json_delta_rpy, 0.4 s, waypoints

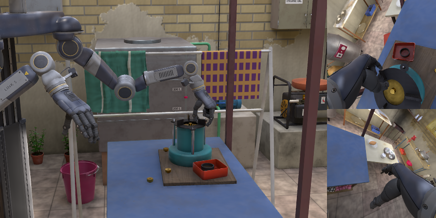R 463 -204 331, 0 0 -100, 100 0 0, 96, tips 15 -12 123, 21 106 124, 4 106 125, -13 107 122, -28 104 102. L 559 498 202, -23 -1 -97, -97 -3 23, 28, tips 15 -17 125, 15 -76 125, 7 -44 71, -10 -41 63, -22 -39 56. Base. Camera 1268 -1162 735, -46 85 -26, 88 48 -1

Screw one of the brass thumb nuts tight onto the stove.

{"right": {"position": {"x": 0.1, "y": 0.0, "z": 0.0}}, "left": {"position": {"x": 0.3, "y": -0.3, "z": 44.2}, "thumb": {"thumb_x": -1.0, "thumb_y": 0.0, "thumb_z": 0.0}, "index": {"index_x": 0.1, "index_y": 0.2, "index_z": 0.0}, "middle": {"middle_x": 0.0, "middle_y": 0.8, "middle_z": 2.8}, "ring": {"ring_x": 0.0, "ring_y": -0.2, "ring_z": 3.0}, "little": {"little_x": 0.2, "little_y": -0.1, "little_z": 1.9}}}
